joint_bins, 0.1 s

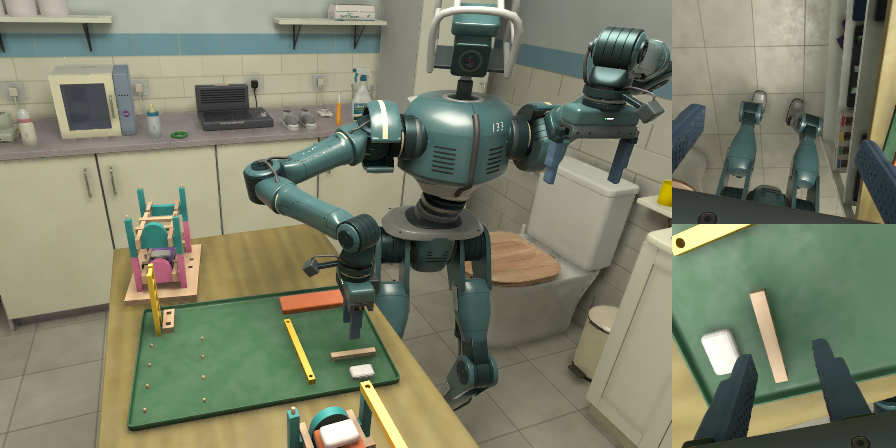R joints 68 62 -72 102 -101 91 -58, 448 -323 78, -1 -1 -100, -99 -12 1, 41. L joints 135 12 -112 67 -46 99 -131, 477 62 406, 0 0 -100, 0 -100 0, 110. Torso joints 410. Base. Camera 1202 -458 691, -88 11 -45, 11 99 4

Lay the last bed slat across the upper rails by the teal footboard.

128 125 128 125 127 128 128 96 128 128 128 128 128 128 128 255 128 128 128 128
